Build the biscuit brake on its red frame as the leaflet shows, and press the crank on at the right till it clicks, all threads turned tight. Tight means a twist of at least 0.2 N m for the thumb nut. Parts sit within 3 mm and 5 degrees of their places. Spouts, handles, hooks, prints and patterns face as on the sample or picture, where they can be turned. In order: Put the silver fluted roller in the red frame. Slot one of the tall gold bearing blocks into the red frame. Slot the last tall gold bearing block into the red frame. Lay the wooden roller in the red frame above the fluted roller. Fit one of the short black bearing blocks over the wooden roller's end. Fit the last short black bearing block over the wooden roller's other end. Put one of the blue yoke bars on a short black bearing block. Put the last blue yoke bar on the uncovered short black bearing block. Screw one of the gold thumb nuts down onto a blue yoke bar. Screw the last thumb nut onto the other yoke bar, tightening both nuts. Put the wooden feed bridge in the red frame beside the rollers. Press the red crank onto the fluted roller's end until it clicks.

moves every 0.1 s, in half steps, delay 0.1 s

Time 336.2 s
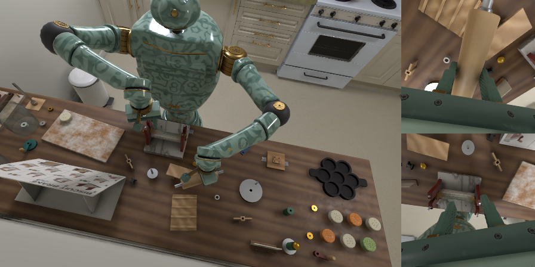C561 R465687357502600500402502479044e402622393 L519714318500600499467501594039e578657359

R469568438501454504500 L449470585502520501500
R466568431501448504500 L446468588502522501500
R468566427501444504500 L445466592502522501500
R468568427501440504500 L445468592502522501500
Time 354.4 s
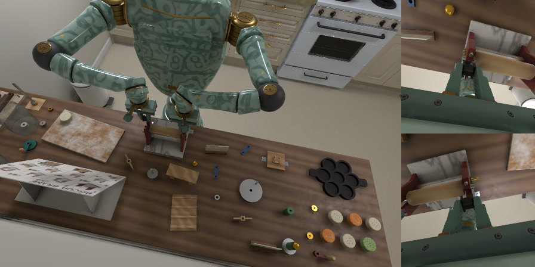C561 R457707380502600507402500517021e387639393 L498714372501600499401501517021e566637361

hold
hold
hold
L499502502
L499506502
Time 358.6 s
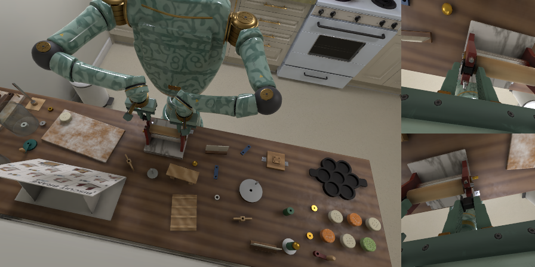C561 R457705381502600507402501517021e387638393 L498719372500600498401501517030e565641361

R502472515 L540450498501512498500
R502470515 L575466494502518501500e587484524
R504470516 L598488492502520501500e607504539
R504470514 L607510493500522500500
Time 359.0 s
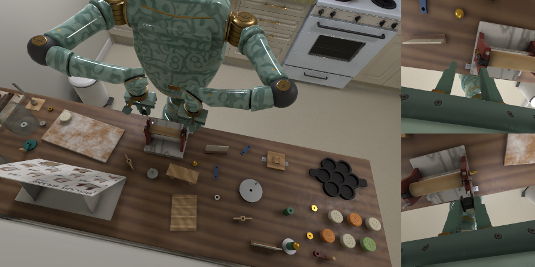C561 R458699384502600506401501517021e386633393 L510710371500600499404500527040e576635363

R502468513 L604522494500522500500
R499474510 L602528495501522498500
R500494500 L602532495501522498500
R500518492e503520497 L600536495500520500500
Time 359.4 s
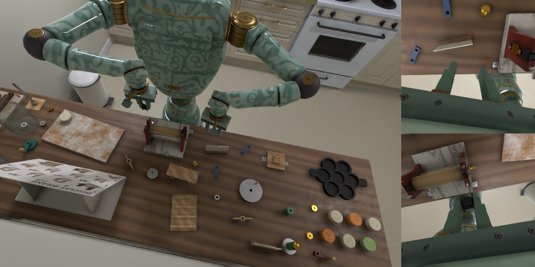C561 R458693386502600506401501517021e386628394 L533715370500600499410500543040e599638377

R500528487e503530497 L600538495500520500500
R498530487 L597540496501522498500
R498530487 L595544497501522498500
R497530489 L595548497500522500500
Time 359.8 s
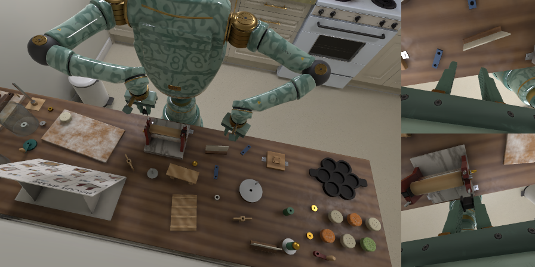C561 R458699383502600507401500517021e386633393 L555724369500600500418500557040e614641394

R497528489 L591548496500522500500
R499526489 L585544496500520500500
R498520491499500502500 L563532498500514500500
R499512496 L540520500500510500500
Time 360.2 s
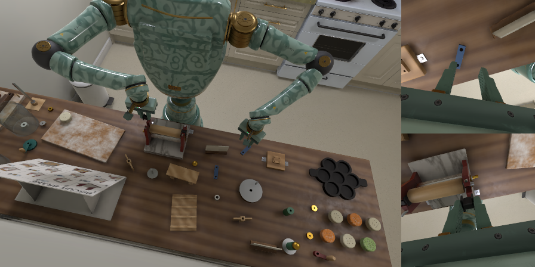C561 R458705381501600507402500517021e387638393 L574734369500600501427499568040e621641407

R500506500 L516508501
L504502501
hold
hold
hold
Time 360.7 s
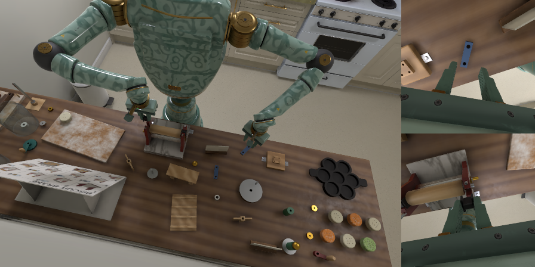C561 R458707380501600507402500517021e388639393 L578736369500600501429499571040e622641409

L500498500
R498504499
R498512499501502498500
R498522501
R498530501501502498500
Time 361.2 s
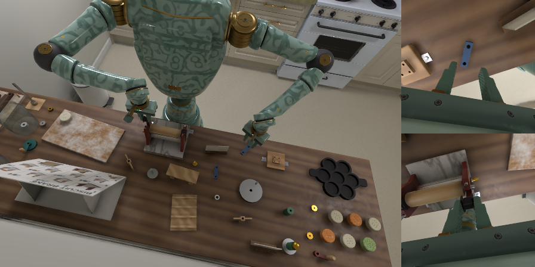C561 R457709380502600507402500518021e387641393 L578736368500600501429499571040e622641409

R498530501
R499522502
R499512502
R500504500498500499500
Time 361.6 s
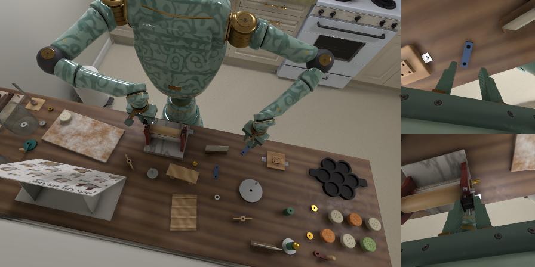C561 R457714380502600507402501519021e387644394 L578736368500600501429499571040e622641409

hold
hold
R501502502
R501506502
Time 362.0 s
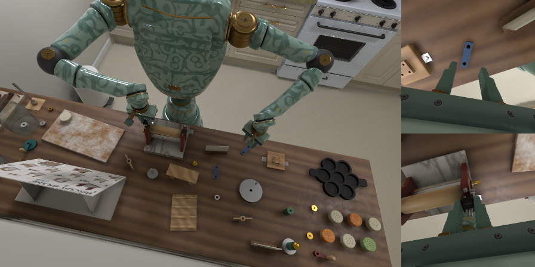C561 R457715380503600506402501519021e387645394 L578736368500600501429499571040e622641409

R499508502
R499506502
R502504501
hold
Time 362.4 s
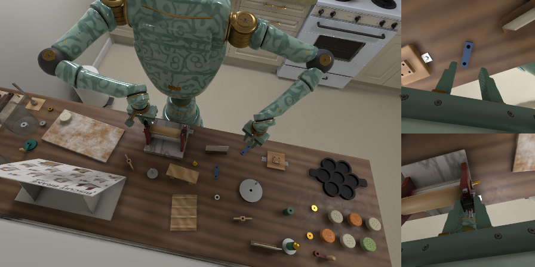C561 R457716380503600507402501519021e387646394 L578736368500600501429499571040e622641409

R500500500
R498500501
R498502501
R500502500
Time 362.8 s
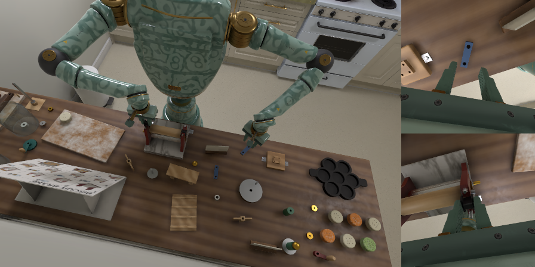C561 R457717380503600506402501519021e387646394 L578736368500600501429499571040e622641409

hold
R502500501
hold
hold
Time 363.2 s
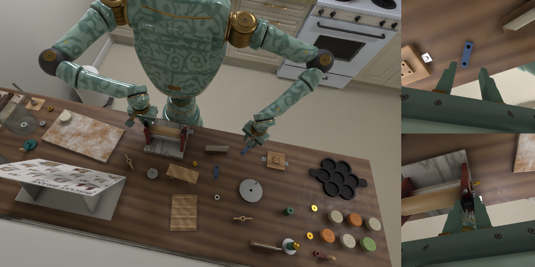C561 R457717380502600507402501519021e387646394 L578736368500600501429499571040e622641409

R499504502
R499510502
R499516502
R500516500
R500514500
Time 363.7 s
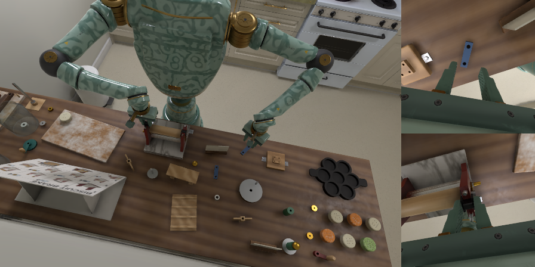C561 R457720380502600507402501519021e388648394 L578736368500600501429499571040e622641409

R499510502
R499506502
hold
hold
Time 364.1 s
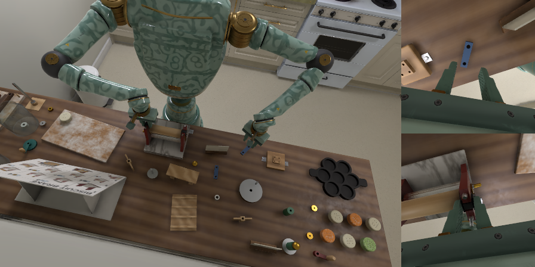C561 R457721380503600506402501519021e388649394 L578736368500600501429499571040e622641409

R500500500500500500510
R500498500500500500509
hold
hold
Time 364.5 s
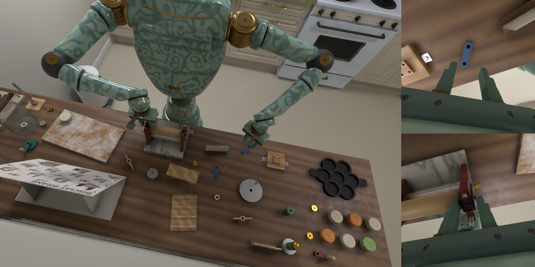C561 R457721380503600507402501519030e388649394 L578736368500600501429499571040e622641409

hold
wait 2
R499492502 L500514500498500499500
R499482502 L502530499
R500470500 L504550499498500499500
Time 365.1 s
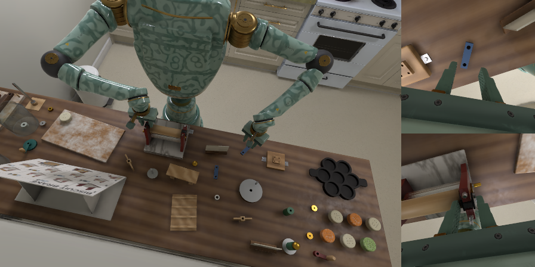C561 R457720381502600506402501519030e387648394 L578739368500600500429500571040e622642408

R502462501e496482499 L504566499496500499500
R500468500e498486499 L504564499
R500478500 L502552501
R500488500 L499536502e486514479
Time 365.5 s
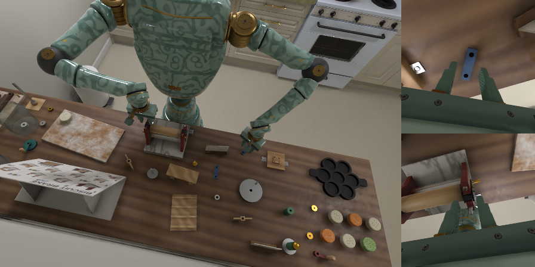C561 R457713380503600506402501519030e387644394 L579753368501600499429501571040e618647402

L500522500
L500510500
hold
hold
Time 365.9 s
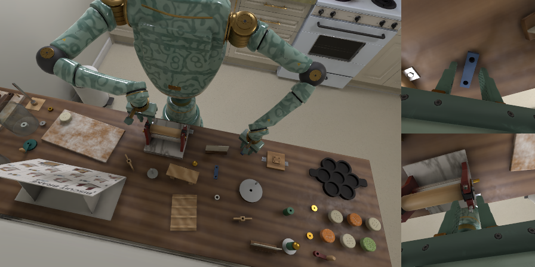C561 R457713380502600507402501519030e387644394 L579756368501600499429502571040e617648400

L501500502500500500460
hold
hold
L501500498
hold
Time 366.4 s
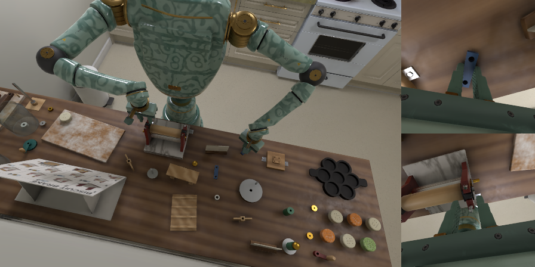C561 R457713380502600507402501519030e387644394 L579756368501600499429501571017e617648400

hold
hold
R500488500500498500500 L500492500
R500476500501494498500 L499478502
R501468498501492498500 L499458502
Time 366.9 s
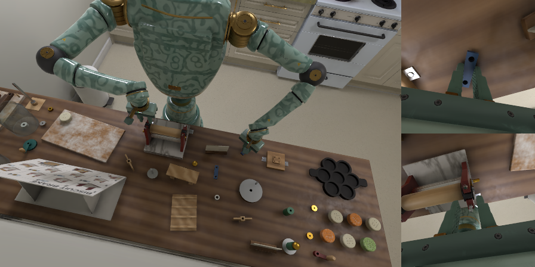C561 R457712380502600507402501518030e387643394 L579755368501600499429502571017e617648400

R501468498500494500500 L494442500500498500500
R500480500 L475428501500490500500
R500494500500498500500 L455420503502484501500
L436422504502482501500
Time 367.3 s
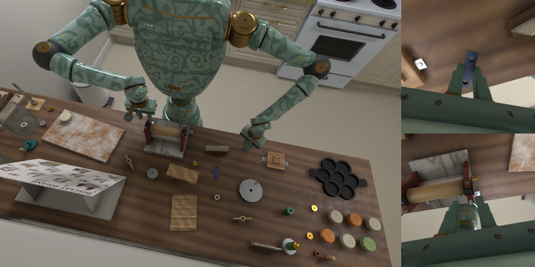C561 R457706380503600507401502514030e386639393 L576743368501600498427502568017e620643405

L423430506502482501500
L417438506500480500500
L415442505500480500500e469490445
L412446507502482501500
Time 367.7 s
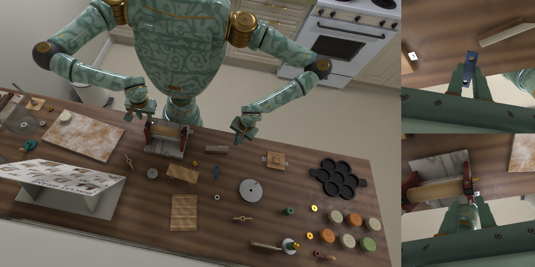C561 R457706380503600507401502513030e386639393 L561728369501600498418501557017e618642400

L408450506502482501500
L406456507502480501500
L406458507502480501500
L404462506500480500500
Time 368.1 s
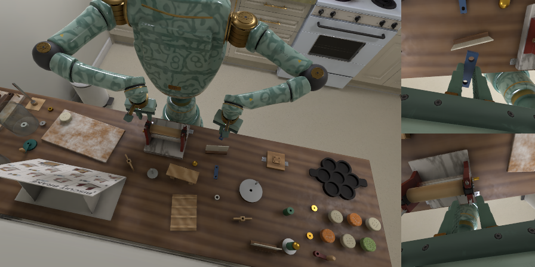C561 R457706380503600507401502513030e386639393 L538716370501600499410501543017e604638381

L402468508500480500500
L402474508502482501500
L402478506501482502500
L402488506499480502500
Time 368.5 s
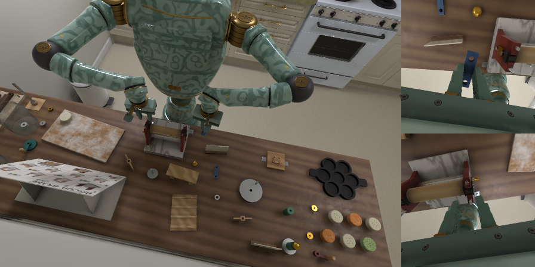C561 R457706380503600507401502513030e386639393 L516709371501600500404501529017e583635366

L410498506499482502500
L436508506499488502500
L463514504499492502500
L485510502
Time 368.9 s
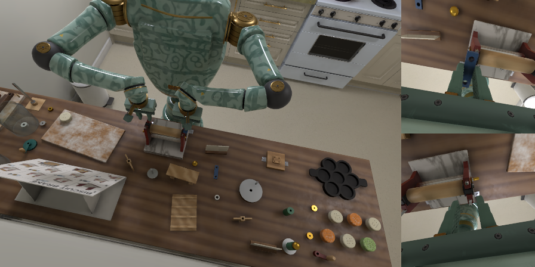C561 R457706380503600507401502513030e386639393 L500709372501600500402501519017e569634361

hold
L502500501
hold
hold
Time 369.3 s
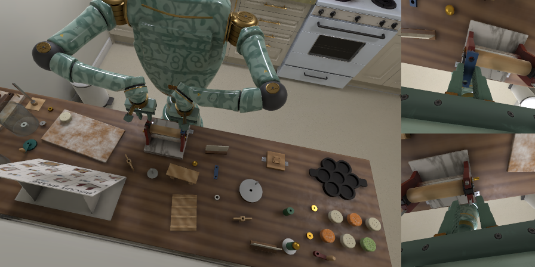C561 R457706380503600507401502513030e386639393 L498710372500600499402500517017e567635361

L501508502501500498500
L501516502499500498500
L499520502499500498500
L500520500
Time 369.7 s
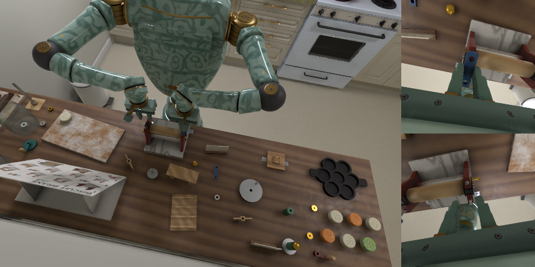C561 R457706380503600507401502513030e386639393 L498713372501600499402502517017e566637361

L500518500
L499516502
L499514502
L500510500
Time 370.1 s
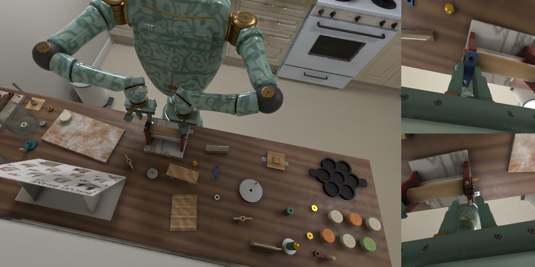C561 R457706380503600507401502513030e386639393 L498717372502600499402502517017e565639361

L500504500
hold
hold
L502506501
L502512501
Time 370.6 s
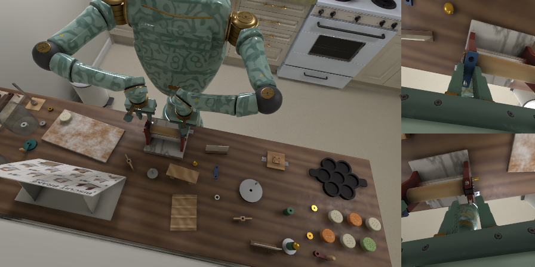C561 R457706380503600507401502513030e386639393 L498718372501600499402502517017e565640361

hold
hold
L500502500
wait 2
L500502500500500500511
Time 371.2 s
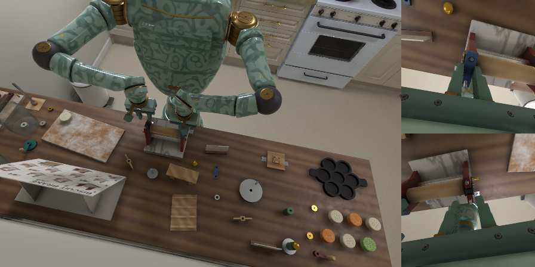C561 R457706380503600507401502513030e386639393 L498719372501600499402501517017e565642361

hold
hold
L499498502
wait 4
L502490501
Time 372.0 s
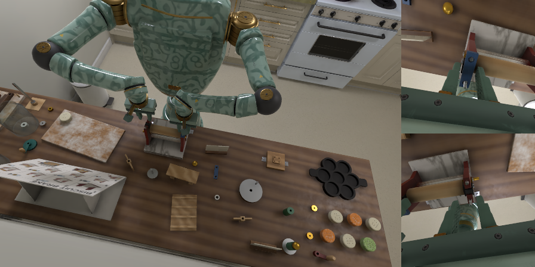C561 R457706380503600507401502513030e386639393 L498720372501600499402501517028e565642361

L502476501
L506454495
L517438486500498500512
L541450467
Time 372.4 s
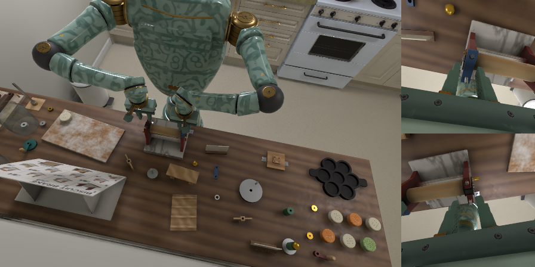C561 R457706380503600507401502513030e386639393 L499712371501600499401501517028e568635361

L566476447
L580504436502498501500
L580528436
L575544439500498500500
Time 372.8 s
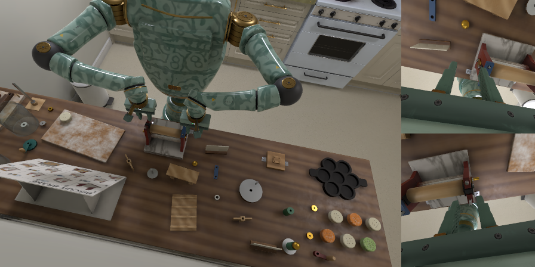C561 R457706380503600507401502513030e386639393 L514709359500600500401500516040e585635367

L570554442
L565560443500498500500
L562564441500496500500
L554568445
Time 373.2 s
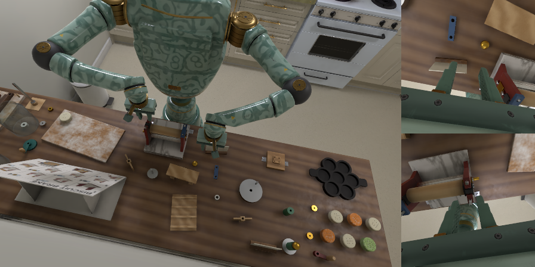C561 R457706380503600507401502513030e386639393 L530721347500600501401500514040e593642373

L546566453498498499500
L531554468498498501500
L514536481
L504518493
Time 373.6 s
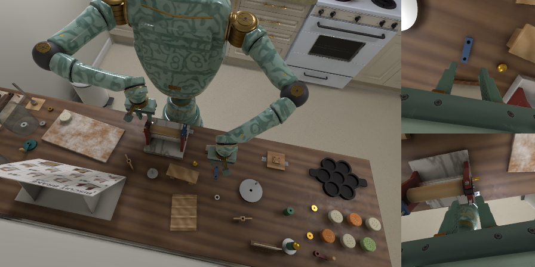C561 R457706380503600507401502513030e386639393 L539734338500600501401500513040e593648374

hold
hold
hold
hold
hold
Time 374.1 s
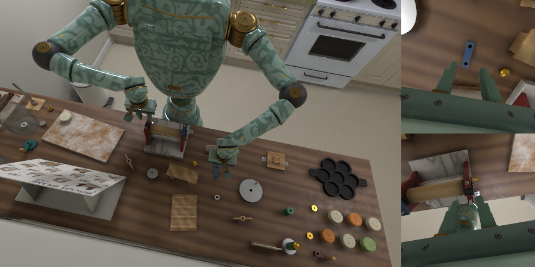C561 R457706380503600507401502513030e386639393 L539736337500600500401500513040e593649374

L498498499
hold
L498498501
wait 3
L502512501
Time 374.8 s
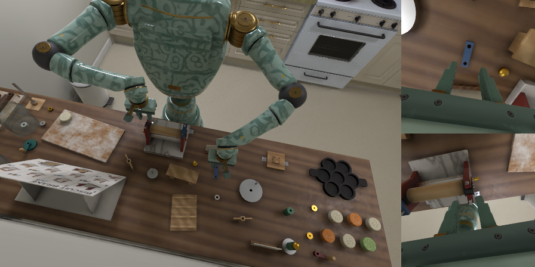C561 R457706380503600507401502513030e386639393 L539736337500600500401500513040e593649374

L502530501
L502552501498500499500
L504566501
L502562501
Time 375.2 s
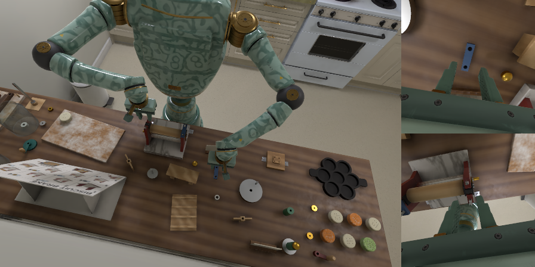C561 R457706380503600507401502513030e386639393 L539742337500600500401500513040e591653374

L502552501
L500536500
L499522502
L499510502
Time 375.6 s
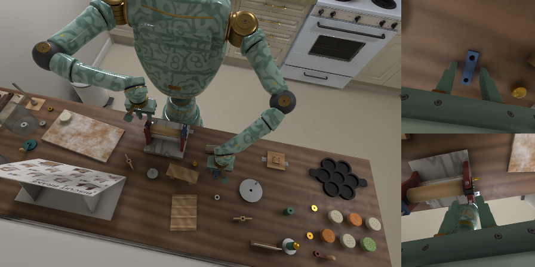C561 R457706380503600507401502513030e386639393 L540754337500600500401500513040e588659374

hold
hold
L500500500500500500460
hold
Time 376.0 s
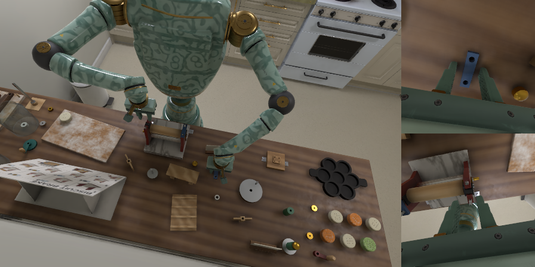C561 R457706380503600507401502513030e386639393 L539756337500600499401500513038e587660374

hold
hold
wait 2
R485494500500494500500 L500490500
R467488498501484498500 L500478500
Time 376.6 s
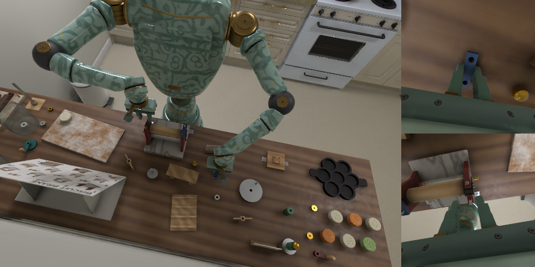C561 R457706380503600507401502513030e386639393 L539756337500600499401500513017e587660374

R438482498499470498500 L498456501
R413478497499458498500 L491436502
R399482496499450496500 L473420500
R396492498501450496500 L452414500
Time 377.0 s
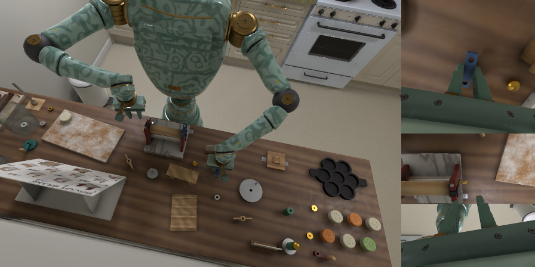C561 R442702379503600506401504487030e372638406 L538745337500600499401500513017e590653373

R406504499501456498500 L435414501501502498500e473458473
R425510498500464500500 L425422505e459460469
R454508501500476500500 L419430511e451462468
R481504501500490500500 L415436518502502501500
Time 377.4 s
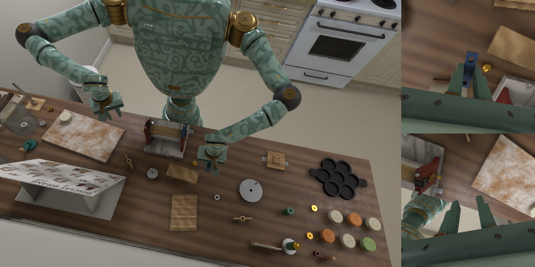C561 R425702378503600507409506460030e365640416 L526729337501600499401501513017e585647369

L413442524
R500500500 L409446531
L409454539
L411460546500502500500
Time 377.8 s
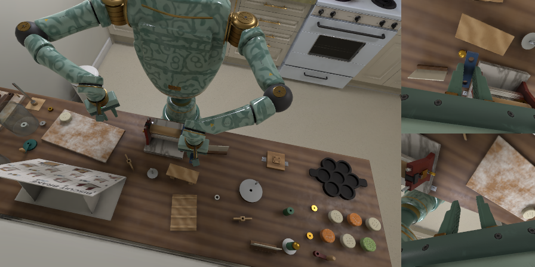C561 R422703378503600507411506456030e364640418 L506716342501600499401501514017e572639362

L411466552
L412472557
L416478562502502501500
L417484567
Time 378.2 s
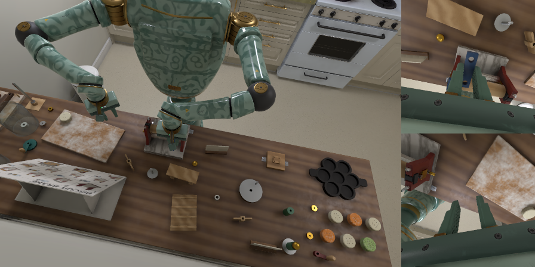C561 R422703378503600507410506456030e364640418 L484708355501600499401501515017e551633359

L418492571
L421498574499502502500
L427504574
L435512568
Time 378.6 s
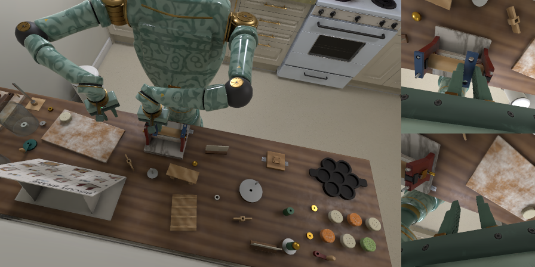C561 R422703378503600507410506456030e364640418 L468706368501600500401501516017e536632360

L453518551
R500498500500498500500 L474518530
L490510512502502501500
L499502504
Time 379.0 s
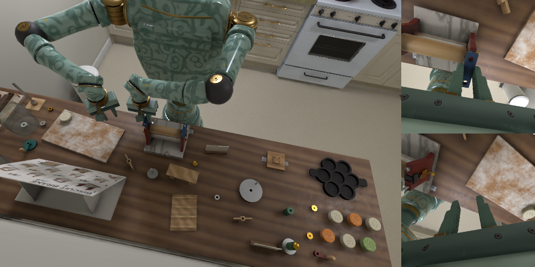C561 R422703378503600507411506455030e364640418 L457710379500600499401501517017e524634363

hold
hold
hold
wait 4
L499508502
